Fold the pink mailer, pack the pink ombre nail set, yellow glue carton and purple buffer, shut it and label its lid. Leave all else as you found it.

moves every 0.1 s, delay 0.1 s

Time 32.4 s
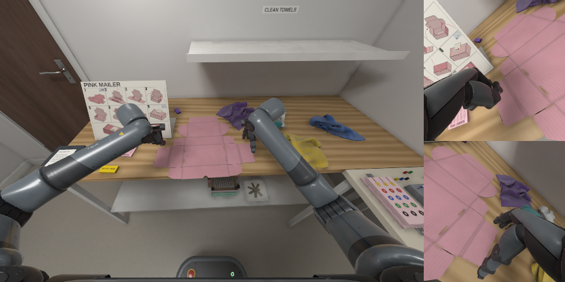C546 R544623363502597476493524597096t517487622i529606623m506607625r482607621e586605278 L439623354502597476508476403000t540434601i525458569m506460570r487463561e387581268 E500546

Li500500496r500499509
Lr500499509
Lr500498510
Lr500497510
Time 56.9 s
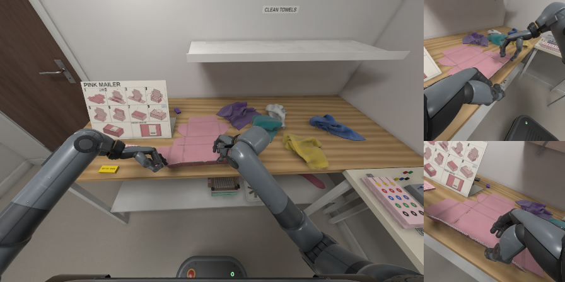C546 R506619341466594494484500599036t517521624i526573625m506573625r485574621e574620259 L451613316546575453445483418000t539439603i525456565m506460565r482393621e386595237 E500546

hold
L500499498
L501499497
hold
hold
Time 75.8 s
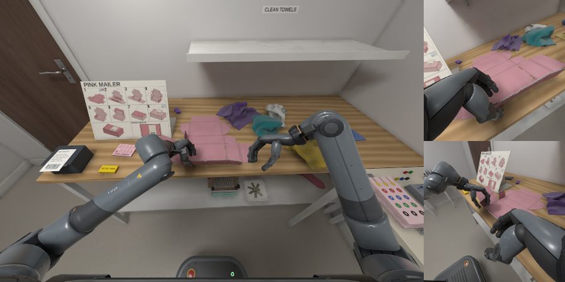C546 R540602320459575449437518576036t517520624i526573625m506573625r485573621e601609254 L479624339534594498494500400037t517480624i526427625m506427624r485426621e398605255 E500546

L501511500
hold
L500500500
hold
Lt500497500i500503500m500502500r500503500
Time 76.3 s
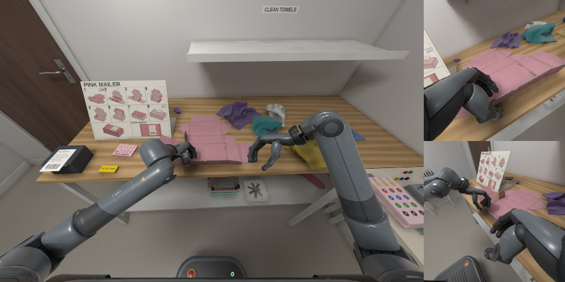C546 R540602320459575449437518576036t517520624i526573625m506573625r485573621e601609254 L479628340534594498494500400037t517480624i526427625m506427624r485426621e399606254 E500546

Lt500495500i500505500m500505500r500505500
Li500505500r500505500
R500500500 Lt500496500i500505500m500505500r500506500
Lt500496500i500505500m500505500r500506500
Lt500496500i500505500m500505500r501506500
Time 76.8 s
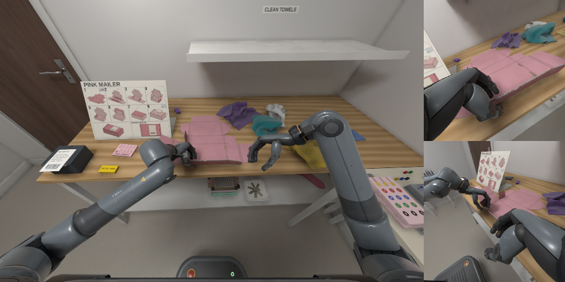C546 R540602320459575449437518576036t517520624i526573625m506573625r485573621e601609254 L479628340534594498494500400027t517475624i525432625m506432624r486432621e399606254 E500546

Lt500496500i500505500m500505500r501506500
Lt500496500i499505500m500505500r501506500
Lt500496500i499505500m500505500r501506500
Lt500495500i499506500m500505500r501506500
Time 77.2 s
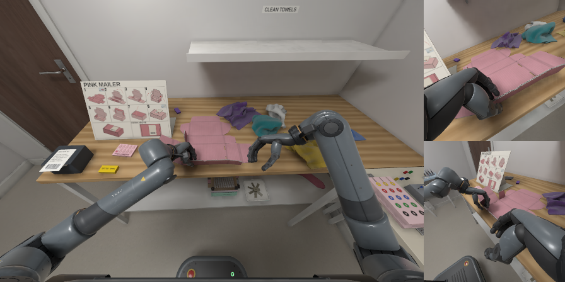C546 R540602320459575449437518576036t517520624i526573625m506573625r485573621e601609254 L479628340534594498494500400016t517471624i525438625m506438625r486440621e399606254 E500546

Lt500495500i499506500m500505500r501506500
Lt500495500i499506500m500505500r500505500
Lt500495500i500505500m500505500
Lt500499500i500502500m500500499r500502499
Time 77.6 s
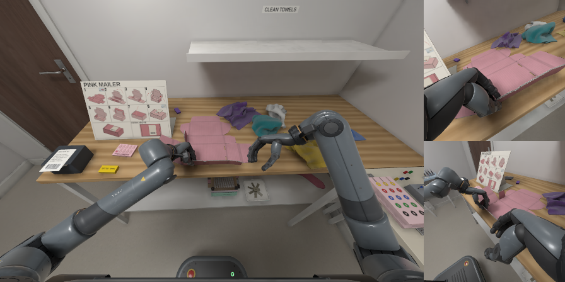C546 R540602320459575449437518576036t517520624i526573625m506573625r485573621e601609254 L479628340534594498494500400004t517465624i524445625m506444625r487446622e399606254 E500546

Lt501490496i500506497m500501498r500504498
L500500500500499500500t502480492i499511495m500504497r500505498
Lt503474488i499514493m500506497
L500501503t503477490
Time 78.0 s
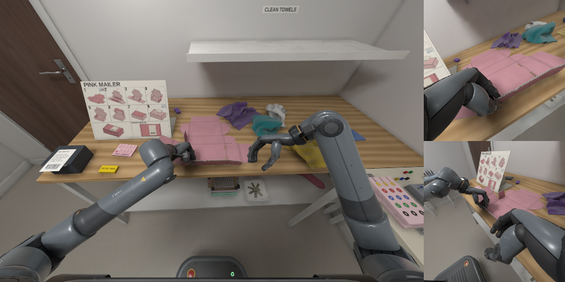C546 R540602320459575449437518576036t517520624i526573625m506573625r485573621e601609254 L479628340534594498495500400000t517463623i524448625m506446623r487448621e399606254 E500546

L500502506t503477490r500504498
L500502507i499514493
L500503507t503478491
Li499515493
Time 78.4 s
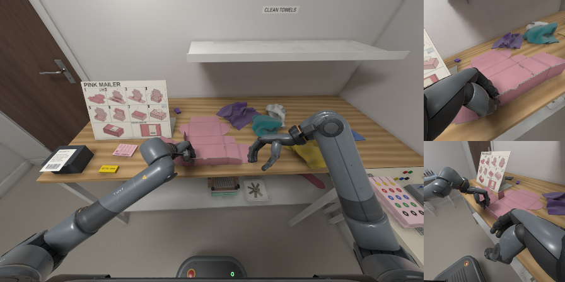C546 R540602320459575449437517576036t517520624i526573625m506573625r485573621e601609254 L479628342534594499495500400000t517461622i524447624m506447623r487449621e399606255 E500546

hold
L500503501
hold
Ri500501500
Rt515506501i501511501m500505501r500501500
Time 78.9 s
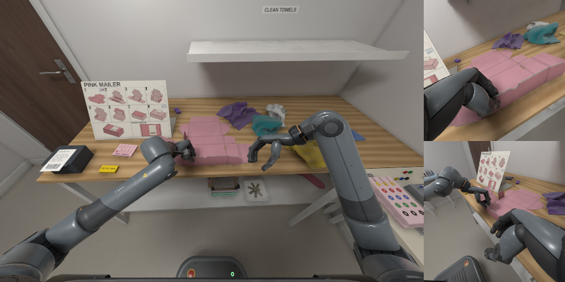C546 R540602320459575449437517576036t517520624i526573625m506573625r485573621e601609254 L479628343534594499495500400000t517461622i524447624m506448623r487449621e400606256 E500546

Rt540526493i503532496m500522503r499512501
Rt551547477i505551486m500555495r497530500
Rt536561461i506555474m500568480r494557485
Rt501561456i504538476m500552476r495555477
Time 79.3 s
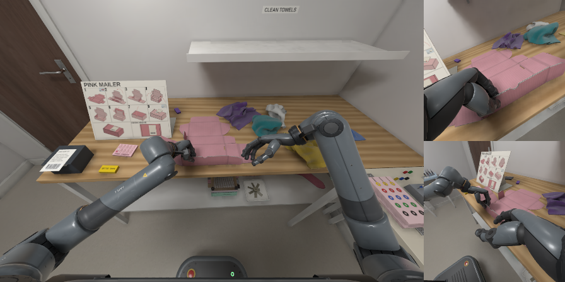C546 R540602320459575449437517576045t566552611i530614618m506612626r483595622e601609254 L479628343534594499495500400000t517461622i524447624m506448623r487449621e400606256 E500546

Rt488539472m500525482r496537478
Rt486518488i500503497m500504496r499509493
Rt495502500i497478515m500491508
Rt500489511i493434518m500450522r502477515
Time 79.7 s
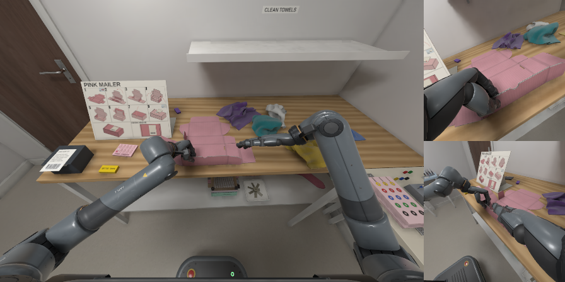C546 R540602320459575449437517576027t561601576i533640600m506648606r479639602e601609254 L479628343534594499495500400000t517461622i524447624m506448623r487449621e400606256 E500546

Rt495478519i492408486m500405500r507426511
Rt482470522i494427454m500405454r508403473
Rt478477515i498466453m500443442r505428442
Rt484487507i500494475
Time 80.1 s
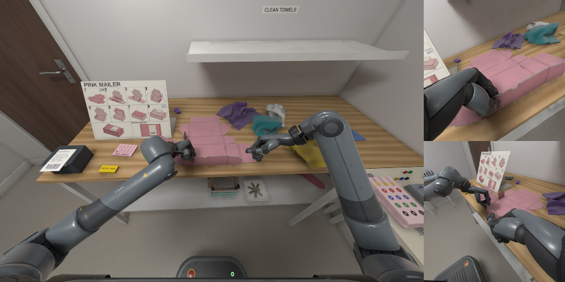C546 R540602320459575449437517576000t550577596i524543582m506543591r487548599e601609254 L479628343534594499495500400000t517461622i524447624m506448623r487449621e400606256 E500546

Rt493494503 Lt502479491m500505498r500502499
Rt496495502m500500494
Rt499496501i500500495m500501496r500499504
Rm500501497r500500506
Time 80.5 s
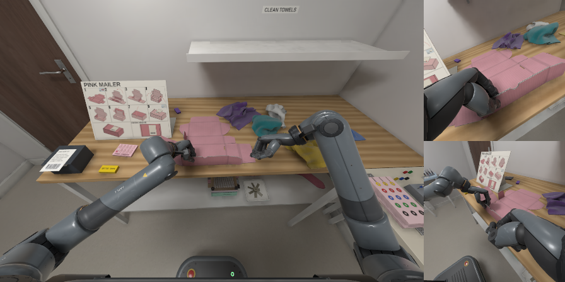C546 R540602320459575449437517576000t540566601i525542569m506539567r487538560e601609254 L479628343534594499495500400000t517461622i524447624m506448623r487449621e400606256 E500546

Rr500500506
Rr500501506
Rt499500500r500501506
Rr500501506
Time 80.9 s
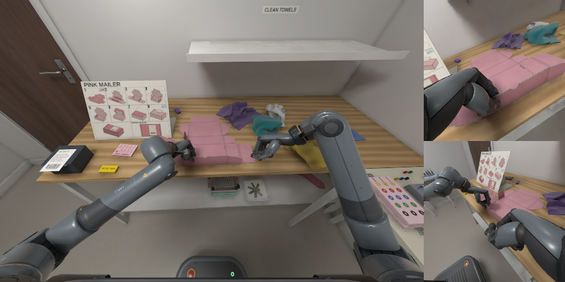C546 R540602320459575449437517576000t540565601i525542566m506540565r487538568e601609254 L479628343534594499495500400000t517461622i524447624m506448623r487449621e400606256 E500546

Rr500502506
Rr500502506
Rr500502506
Rr500503506
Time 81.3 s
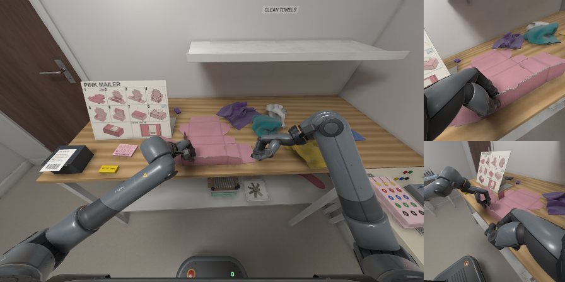C546 R540602320459575449437517576000t540564601i525542566m506540565r487540576e601609254 L479628343534594499495500400000t517461622i524447624m506448623r487449621e400606256 E500546

Rr500503506
Rr500503506
Rr500504506
Rr500504506 Lt502480492i499516493m500506497
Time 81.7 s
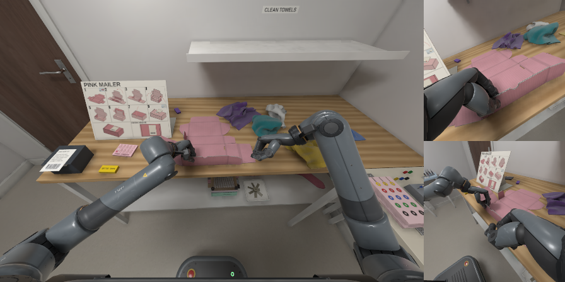C546 R540602320459575449437517576000t540564601i525542566m506540565r487543584e601609254 L479628343534594499495500400000t517461622i524447624m506448623r487449621e400606256 E500546

Rr500504506
R500501501r500505506
Rr500505506
Rr500505506
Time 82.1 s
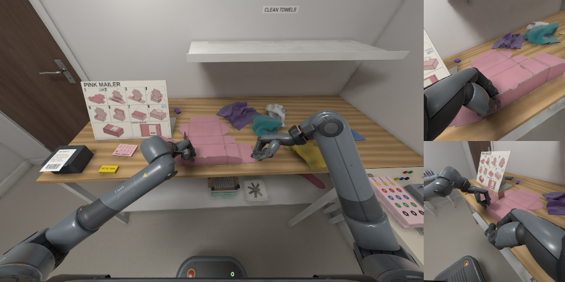C546 R540602320459575449437518576000t540564601i525542566m506540565r487549592e601609254 L479628343534594499495500400000t517461622i524447624m506448623r487449621e400606256 E500546

Rr500506505
R500500501r500506505
Rr500506505
R496509502r499507505
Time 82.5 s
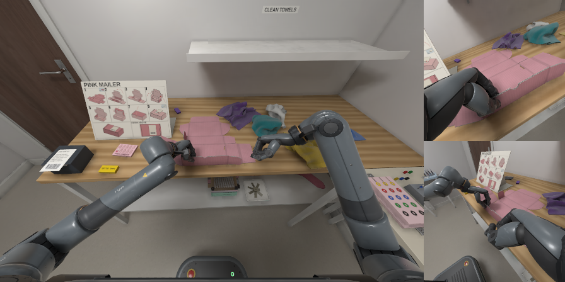C546 R540602320459575449437517576000t540564601i525542566m506540565r486556598e601609254 L479628343534594499495500400000t517461622i524447624m506448623r487449620e400606256 E500546

R490526503500499500500r499507504 L500504500
R485538503500498500500r499507504
R483540502r499508504
R486534505500503500500r499508503
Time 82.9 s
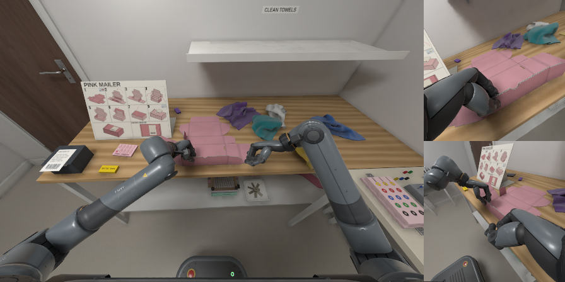C546 R536614321460575448436518574000t540564601i525542566m506540565r486564604e599611252 L479628343534594499495501400000t517461622i524447624m506448623r487449620e400606256 E500546

R492524513500508500500r499508503
R496515520500514500500r499507503
R496506522500517500500
R494501522501519500500r500503502
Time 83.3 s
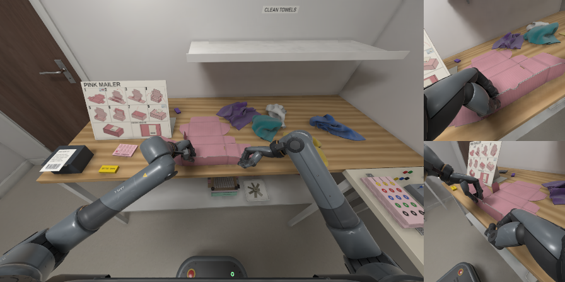C546 R532623327453575454447518583000t540564601i525542566m506540565r485574608e596614250 L479628343534594499495501400000t517461622i524447624m506448623r487449620e400606256 E500546

R490500521501520500500r500503502
R485500520500520500500r500502502e485508499
R480500520500519500500r500503502e482509502
R473500519499515498500r500503502
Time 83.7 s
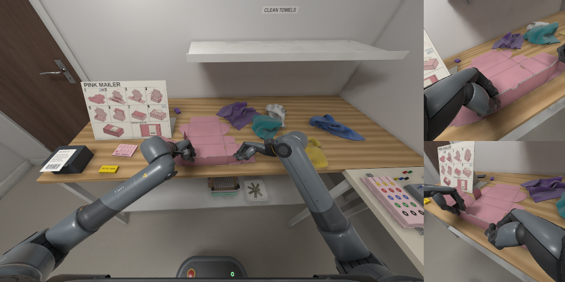C546 R527623337442575469473518595000t540564601i525542566m506540565r485577611e591616250 L479628343534594499495501400000t517461622i524447624m506448623r487449620e400606256 E500546

R466498517497509496500r500503502
R462497512495504493500r500503502
R461496503493500490500r500503502
R464496491492498490500r500502502
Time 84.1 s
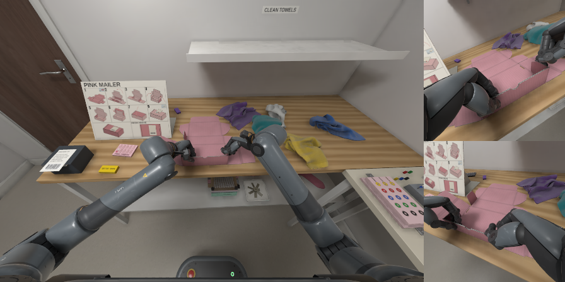C546 R513622342445579472486524596000t540564601i525542566m506540565r484580613e584617258 L479628343534594499495501400000t517461622i524447624m506448623r487449620e400606256 E500546

R469497481493497491500r500502502 Lm500506496r500501500
R485497484497498497500r500500502 L500502500
R503495496502498507500r500499502 L500499500
R516493506505499514500r500498502 L501496501
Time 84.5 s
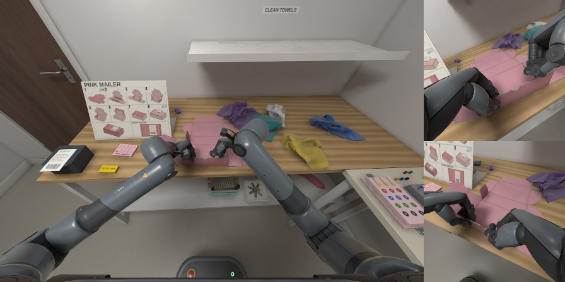C546 R503620336452581465486532594000t540564602i525542566m506540565r484585616e580616266 L479628343534594499495500400000t517462623i524448624m506448623r487448621e400606256 E500546

R521491510507499516500r500499502 L501492501r500504498
R524489516506499514500r500501502 L500490500
R529487526504499510500r500504501 L500490499
R532486535503500506500r499506501 L500491500
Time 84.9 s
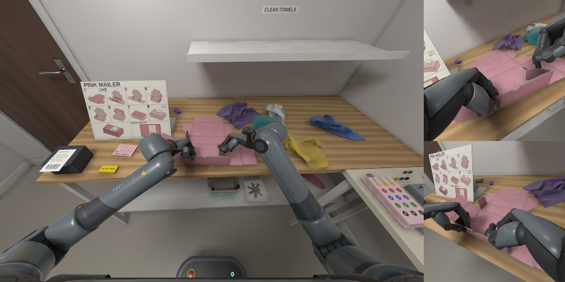C546 R512616343436571471479520596000t540564602i525542566m506540565r484584618e582618259 L479625343534594498495500400000t517462623i524448624m506448623r487448621e399605257 E500546

R533489539r499506501 L500491501
R533495541r500505501 L499491501
R532504540500500500500r500504501 L499491500
R529514538r500504501 L500491499
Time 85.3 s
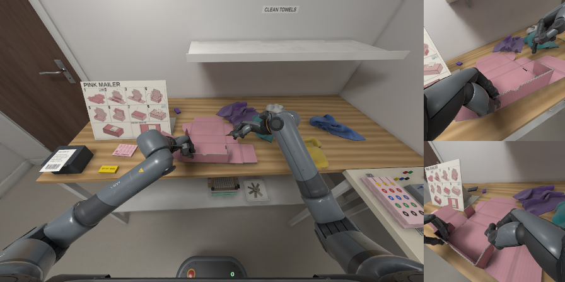C546 R526612360434570472478518596000t540564601i525542566m506540565r483591620e585612268 L479621343534594499495500400000t517462623i524448624m506448623r487448621e399604258 E500546

R524522534r500504501 L501491500
R515528524r500504501 L501491500
R503533511r500504500 L500491500
R490528502r500504500 L499492499
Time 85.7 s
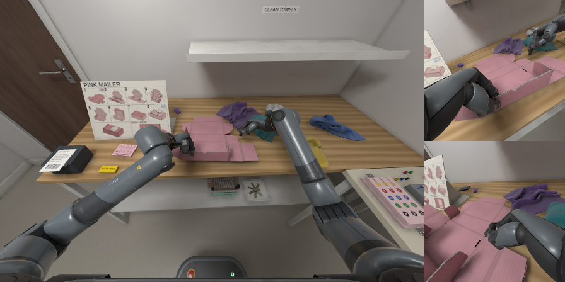C546 R534622372434569472478518596000t540564602i525542566m506540565r483597621e585607276 L479617343534594498495500400000t517462623i524448624m506448623r487448621e399604260 E500546

R480516499r500504500 L499493499
R480505498 L500503500
R486501498r500502501 L501520500t503479491r500501500
R494500499 L501531500
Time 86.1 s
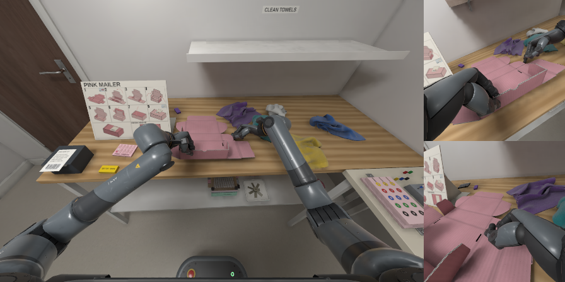C546 R528629372434570472478517596000t540564602i525542566m506540565r482602621e582609275 L479617343534594499495500400000t517462623i524447625m506449622r487450620e399603260 E500546

R497500500r500502501 L500533500
R494494500r500504500 L500525500
R486484499
R477479499 L500503499
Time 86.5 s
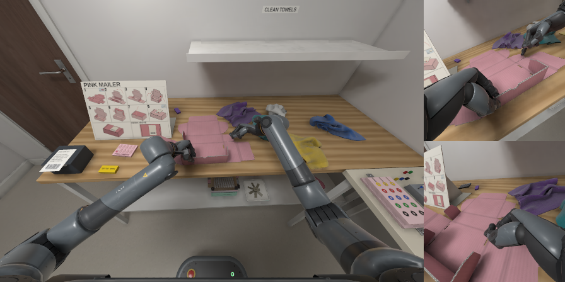C546 R525627372434570472478517596000t540563602i525542566m506540565r482605622e581610276 L479628343534594499495501400000t517462623i524448624m506448622r487449621e400606256 E500546

R471482500
R468492500
R468503499
R471512499
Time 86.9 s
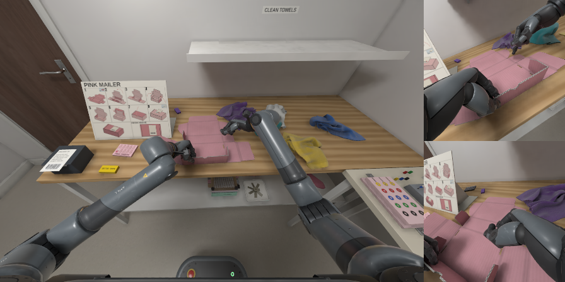C546 R512621372434570472478517596000t540563602i525542565m506540565r482606621e577609278 L479628343534594499495501400000t517462623i524448624m506448622r487449621e400606256 E500546

R477520499
R486519500
R494510500
hold
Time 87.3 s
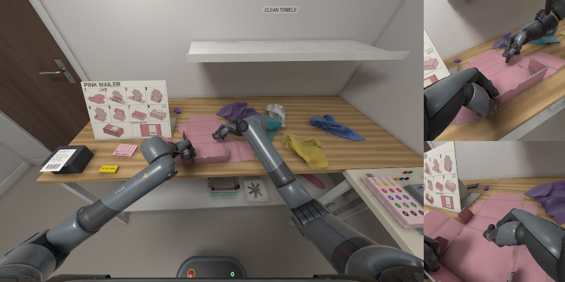C546 R504628371434570472478517596000t540561603i525543565m506540565r482606621e572611278 L479628343534594499495501400000t517462623i524448624m506448622r487449621e400607256 E500546

hold
hold
hold
R504485503500499500500 L500501500
R509470505500498500500 L500499500
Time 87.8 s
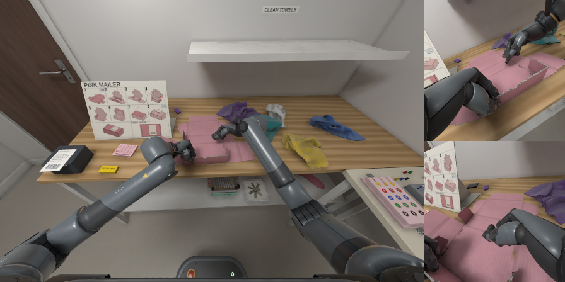C546 R504628371434570472478518596000t540561603i525544565m506540565r482606621e572611278 L479628343534594499495501400000t517462623i524448624m506448622r487449621e400606256 E500546

R518464500500498500500 L500496500
R527466492499498500500 L500494500
R535472485 L501493500
R541480481 L501493499
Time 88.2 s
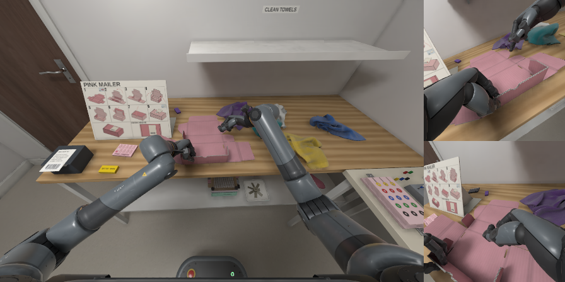C546 R513613370435570470475518595000t540561603i525544565m506540565r482606621e576608280 L479627343534594499495500400000t517462623i524448624m506448622r487449621e400606256 E500546

R545491481 L500493499e497495503
R548499483 L500493500
R548505484500499500500e518505479 L500493500
R548507484 L500493500
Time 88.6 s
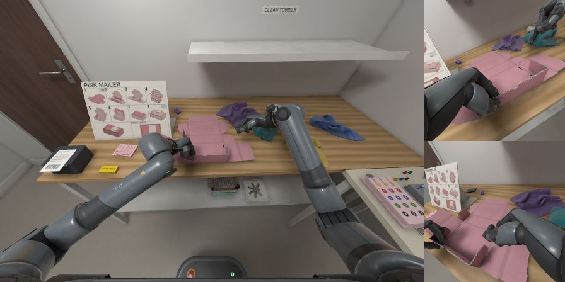C546 R533610362435570470475517595000t540561603i525544565m506540565r482606621e586609273 L479624343534594499495500400000t517462623i524448624m506448622r487449621e399605257 E500546

R547509484 L499493500
R543512486 L500493500
R529522490 L500494500
R513531494 L500494500
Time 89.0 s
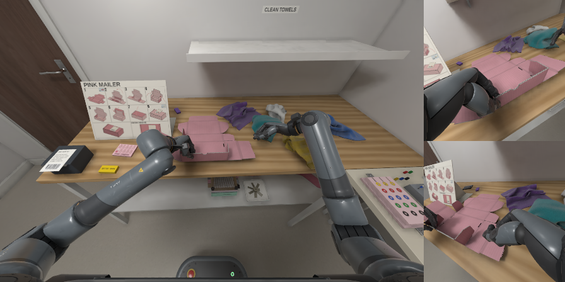C546 R552614356435570470475517595000t540561603i525544565m506540565r482606621e593610264 L479621343534594499495500400000t517462623i524448624m506448622r487449621e399604258 E500546

R499534498 L499494500
R491531499 L499494500
R483519499 L500495500
R480508498 L501498500
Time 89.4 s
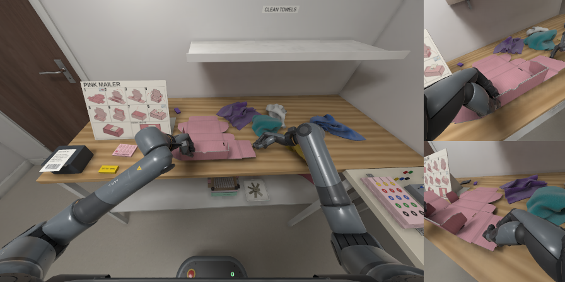C546 R551628355435570470475518595000t540561603i525544565m506540565r482606621e592613260 L479618343534594499495500400000t517462623i524448624m506448622r487449621e399604259 E500546

R486501498 L501510500
R493499499r500501499 L500522500
R496498500 L500526499
R495496500r500499500 L501523500
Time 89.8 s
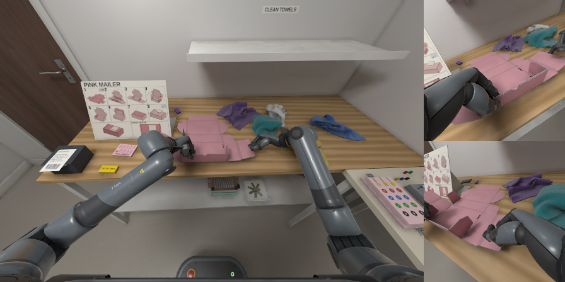C546 R546628355435570470475518595000t540561603i525544565m506540565r482608620e590614259 L479624343534594498495500400000t517462623i524448624m506448622r487449621e399605258 E500546

R492484499501499498500r500497501 L501514500
R488471498501498495500r500495502 L501506499
R483466498502498490500r501495502
R479470498504497486500r500496502
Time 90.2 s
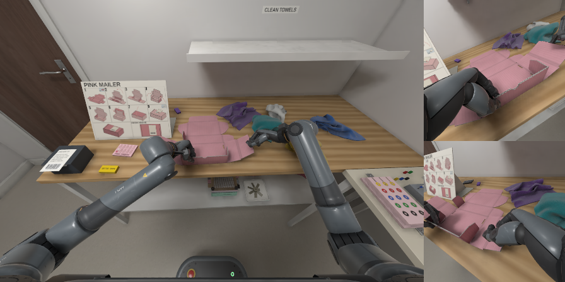C546 R543620354439574470475518595000t540561603i525544565m506540565r482606621e591613261 L479628343534594499495501400000t517462623i524448624m506449622r487449621e400606256 E500546

R477476497504497484500r500499501
R476481497504497484500r500502500
R473485497504497484500r499505498 Lt504479492m500505498r500502499
R470488497504497484500r499507497
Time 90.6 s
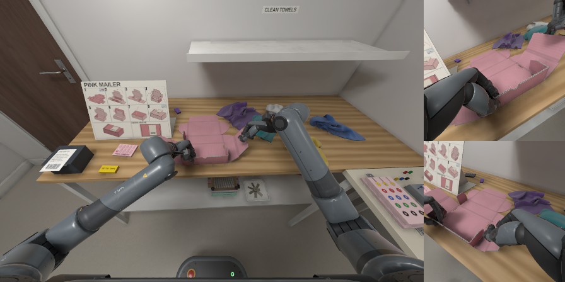C546 R533611353460588473475518595000t540561603i525544565m506540565r482605622e592608269 L479628343534594499495501400000t517462623i524448624m506448622r487449621e400606256 E500546

R464491497504497486500r499505497
R459492497503497489500r500503497
R462486497502498493500r500500499
R471479498r500497501
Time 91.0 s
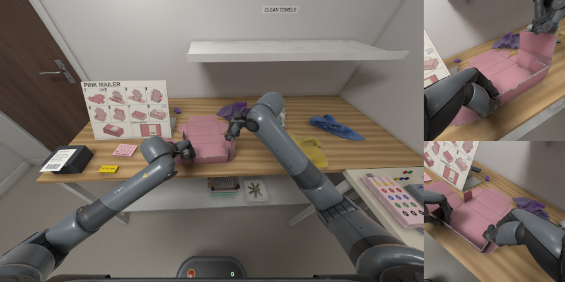C546 R518607351479595477475518595000t540561603i525544565m506540565r482610619e587604279 L479628343534594499495501400000t517462623i524448624m506449622r487450621e400606256 E500546

R492474500r501495503
R512473501
R524479502r500496503
R527487503r500499501
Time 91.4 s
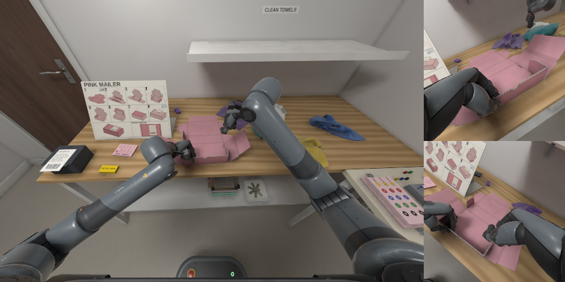C546 R517596351480595478475517595000t540561603i525544565m506540565r482606621e584600285 L479628343534594499495501400000t517462623i524448624m506449622r487450621e400606256 E500546

R518495502r500501500
Rr500502499
hold
Rr500501499
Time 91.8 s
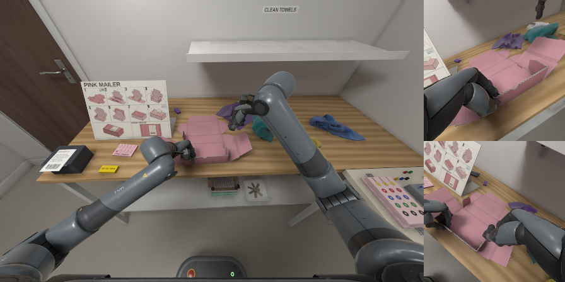C546 R523594351479595477475517595000t540561603i525544565m506540565r482606622e587599285 L479628343534594499495501400000t518462623i524448624m506449622r487450621e400606256 E500546

R500500501r500498500
Rr501489502
Rr501489502
R500500500r501489502
Rr501489501
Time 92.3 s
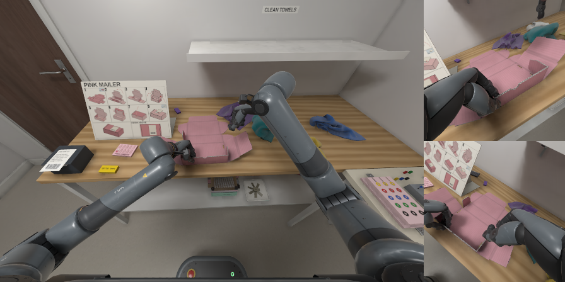C546 R523594352479595477475517595000t540561603i525544565m506540565r483598623e587598285 L479628343534594499495501400000t518462623i524448624m506449622r487450621e400606256 E500546

Rr501489501
Rr501489500
Rr501489500
Rr501492499
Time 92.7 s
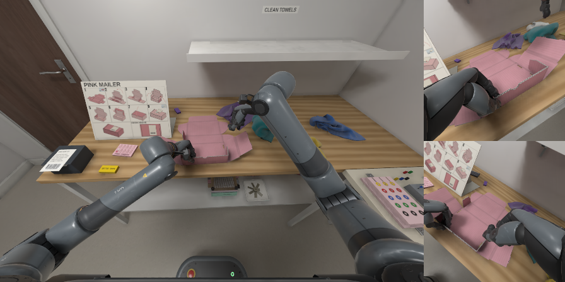C546 R523594351479595477475517595000t540561603i525544565m506540565r484585624e587599285 L479628343534594499495501400000t518462623i524448624m506449622r487450621e400606256 E500546

Rr501494499
Rr500496499 Lt502479491r500501500
Rr500497498
Rr500497498
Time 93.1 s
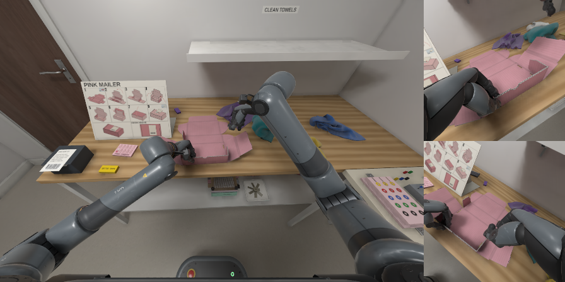C546 R523594351479595477475517595000t540563602i525542565m506540565r485576623e587599285 L479628343534594499495501400000t517462623i524448624m506449622r487450621e400606256 E500546

R500501502500501500500
R501505510499507499500 L500501500
R501509518499513497500r500499500 L500499500
R500512523499516496500 L500496501
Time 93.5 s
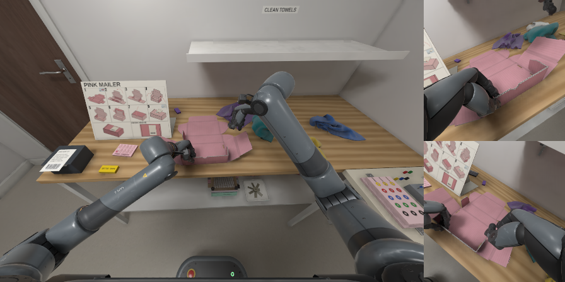C546 R523595353479595478479518596000t540564602i525542564m506540565r485573621e587598285 L479628343534594499495500400000t517462623i524448624m506448622r487449621e400606256 E500546

R500512524499518495500 L500493501
R500512524499518495500 L500493500
R500513525500518495500 L500493499
R501513525500518495500 L500493499
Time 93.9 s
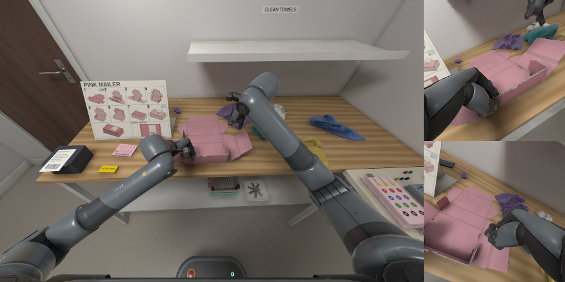C546 R523600363480596481505521598000t540564602i525542564m506540565r485572621e582596289 L479626343534594499495500400000t517462623i524448624m506448623r487449621e400606257 E500546

R501512525499518496500 L500493500
R501512524499518496500 L500493501
R501513524500519495500 L500493500
R501513525500519495500 L500493500
